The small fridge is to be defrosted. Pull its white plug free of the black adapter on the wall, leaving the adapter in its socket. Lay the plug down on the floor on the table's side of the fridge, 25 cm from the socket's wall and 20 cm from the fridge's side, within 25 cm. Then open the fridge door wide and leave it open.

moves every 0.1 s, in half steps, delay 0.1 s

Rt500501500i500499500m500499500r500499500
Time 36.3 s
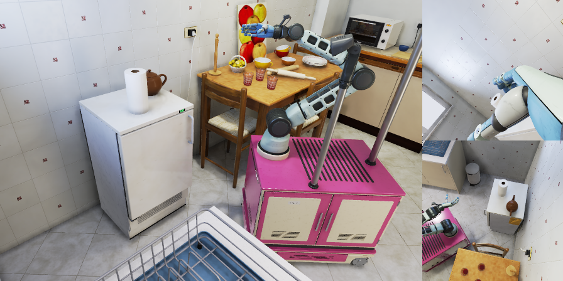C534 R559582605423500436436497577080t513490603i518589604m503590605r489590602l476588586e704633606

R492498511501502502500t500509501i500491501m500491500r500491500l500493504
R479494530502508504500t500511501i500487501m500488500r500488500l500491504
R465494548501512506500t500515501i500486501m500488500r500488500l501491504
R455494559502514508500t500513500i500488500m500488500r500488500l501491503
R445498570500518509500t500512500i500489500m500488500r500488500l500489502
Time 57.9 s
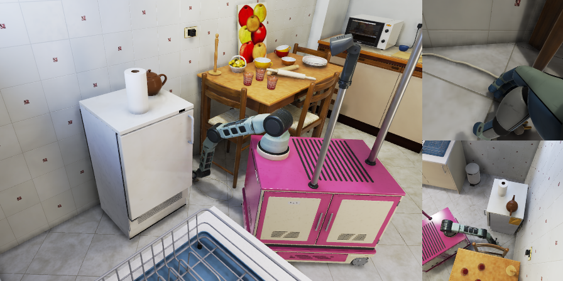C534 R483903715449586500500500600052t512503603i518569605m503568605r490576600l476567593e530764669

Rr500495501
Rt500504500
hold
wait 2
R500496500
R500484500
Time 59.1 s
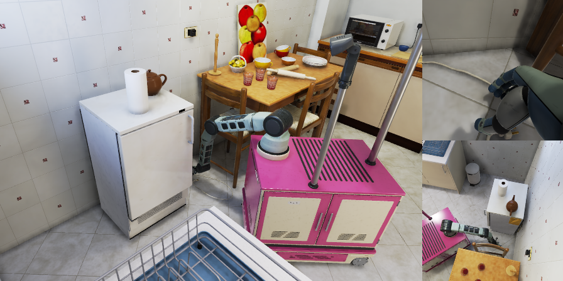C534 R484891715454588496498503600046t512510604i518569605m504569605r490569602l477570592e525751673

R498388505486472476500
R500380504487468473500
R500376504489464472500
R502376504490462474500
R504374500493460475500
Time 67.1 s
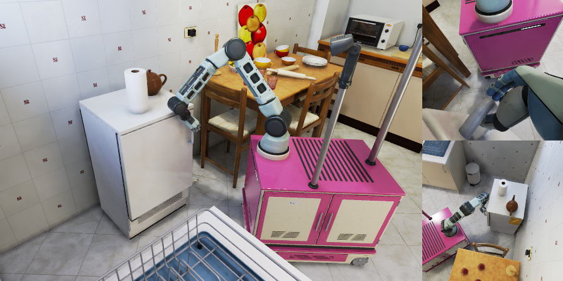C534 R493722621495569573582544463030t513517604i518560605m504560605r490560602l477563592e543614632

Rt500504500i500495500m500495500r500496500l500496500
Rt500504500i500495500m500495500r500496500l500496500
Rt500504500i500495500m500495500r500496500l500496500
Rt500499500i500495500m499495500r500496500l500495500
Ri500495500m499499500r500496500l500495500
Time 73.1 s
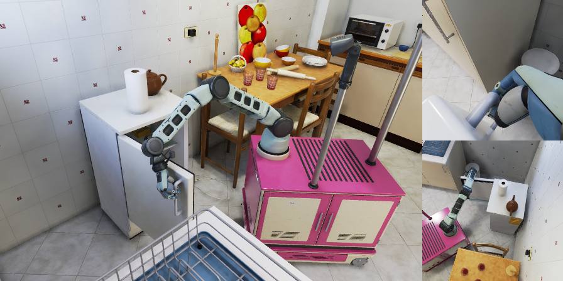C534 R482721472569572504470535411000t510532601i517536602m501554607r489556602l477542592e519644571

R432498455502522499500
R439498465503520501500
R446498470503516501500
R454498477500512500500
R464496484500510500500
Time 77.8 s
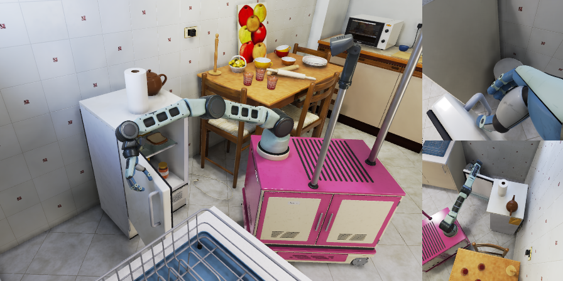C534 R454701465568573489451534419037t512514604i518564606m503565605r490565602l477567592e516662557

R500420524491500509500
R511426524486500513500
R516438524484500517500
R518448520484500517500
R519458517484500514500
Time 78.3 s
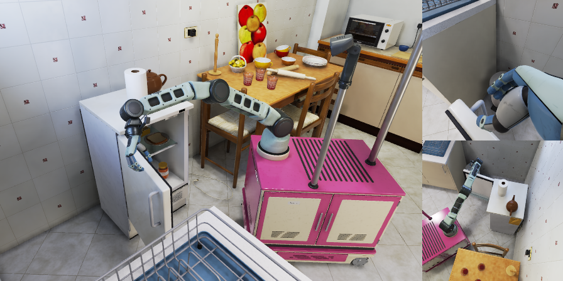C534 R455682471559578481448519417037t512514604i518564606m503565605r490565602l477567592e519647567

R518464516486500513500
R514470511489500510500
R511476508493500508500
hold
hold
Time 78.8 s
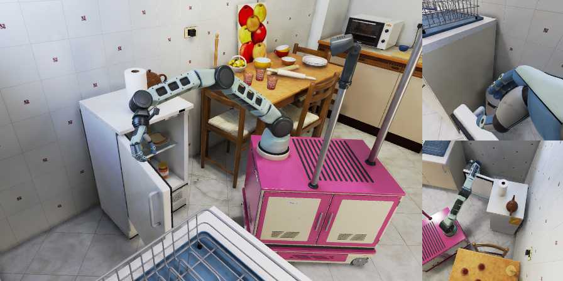C534 R458675474552581473447505415037t512514604i518564606m503565605r490565602l477567592e524634578

R503498501
hold
hold
hold
hold
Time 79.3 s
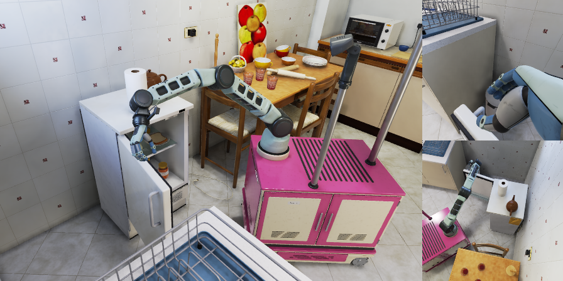C534 R458675474552581473447505415037t512514604i518564606m503565605r490565602l477567592e525633579

hold
hold
hold
hold
hold
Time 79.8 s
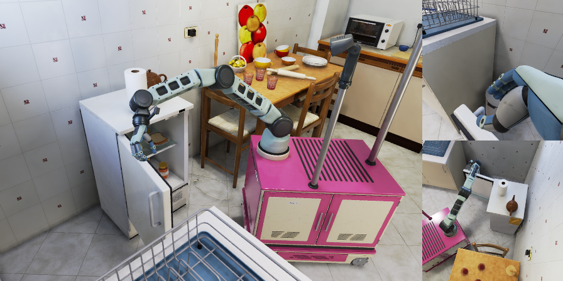C534 R458675474552581473447505415037t512514604i518564606m503565605r490565602l477567592e525634579

done
